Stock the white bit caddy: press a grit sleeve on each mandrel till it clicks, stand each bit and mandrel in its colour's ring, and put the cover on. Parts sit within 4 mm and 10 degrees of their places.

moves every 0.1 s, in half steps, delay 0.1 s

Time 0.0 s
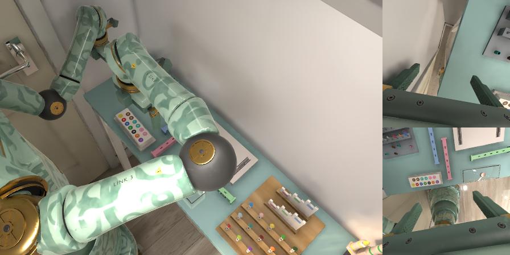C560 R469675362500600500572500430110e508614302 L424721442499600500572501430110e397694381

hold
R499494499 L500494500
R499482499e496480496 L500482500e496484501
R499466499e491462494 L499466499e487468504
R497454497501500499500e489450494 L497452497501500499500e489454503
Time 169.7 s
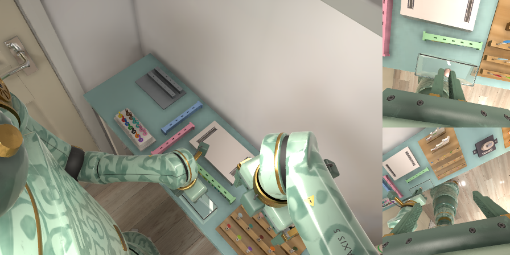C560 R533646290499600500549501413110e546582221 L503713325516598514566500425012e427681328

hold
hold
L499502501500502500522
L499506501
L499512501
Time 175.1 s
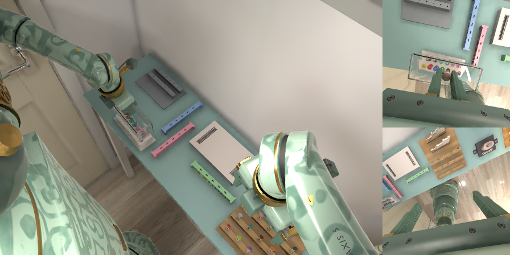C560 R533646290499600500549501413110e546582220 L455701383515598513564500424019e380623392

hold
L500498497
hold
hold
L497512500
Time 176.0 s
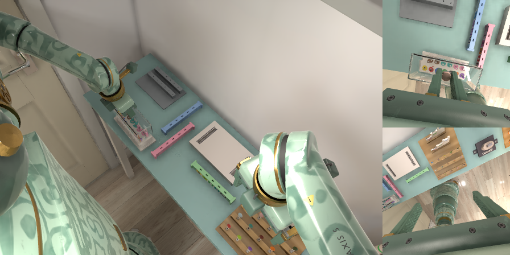C560 R533646290499600500549501413110e546582221 L453708384516598514565500424019e380625392

L499530499
L499530499
L499530499
L500518500
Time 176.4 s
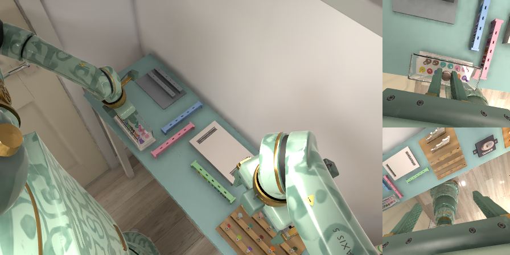C560 R533646290499600500549501413110e546582221 L453714384516598514564500424019e380631390

L500504500
hold
hold
L500504500500500500531
hold
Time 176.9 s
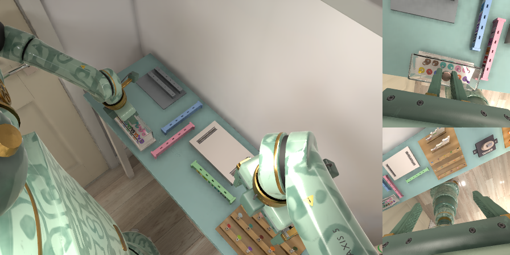C560 R533646290499600500549501413110e546582221 L453716384516598514565500424019e380632389

hold
hold
L500492500
L500476500
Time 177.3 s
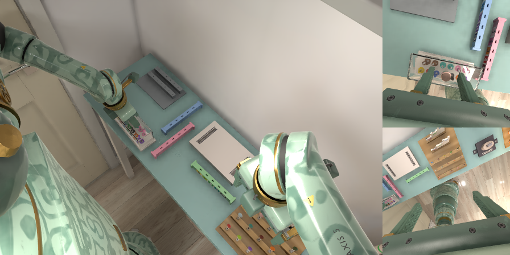C560 R533646290499600500549501413110e546582221 L453717384516598514565500424050e380633389

L494452497
L487424490
L479416482
L473424476
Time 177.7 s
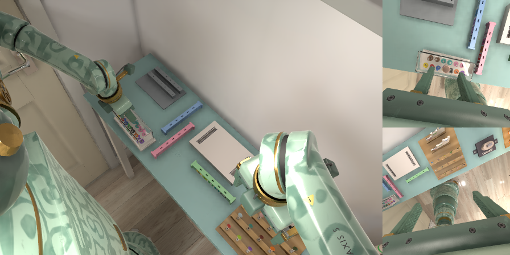C560 R533646290499600500549500413110e546582221 L452707383516598514565500424050e379624392

L476448479499500501500
L486476489
hold
hold
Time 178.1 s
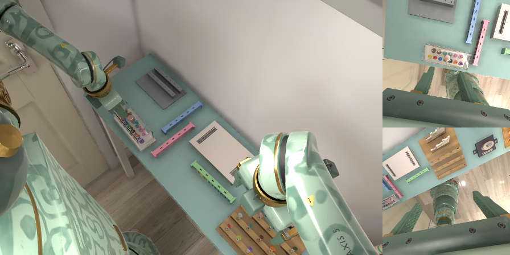C560 R533646290499600500549501413110e546582221 L448695379516598514565500424050e379609394

hold
hold
hold
hold
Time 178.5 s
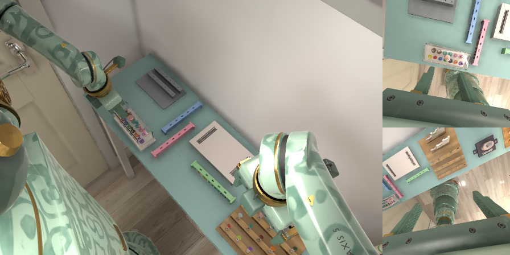C560 R533646290499600500549501413110e546582221 L448696379515598514565500424050e379609394

hold
hold
hold
hold
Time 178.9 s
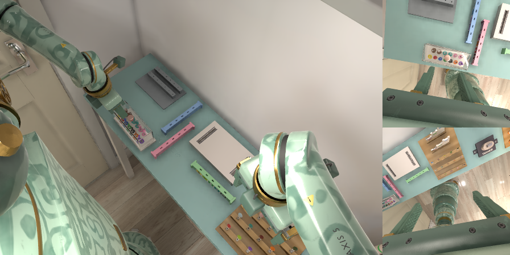C560 R533646290499600500549501413110e546582221 L448696380515598514565500424050e379609394

done
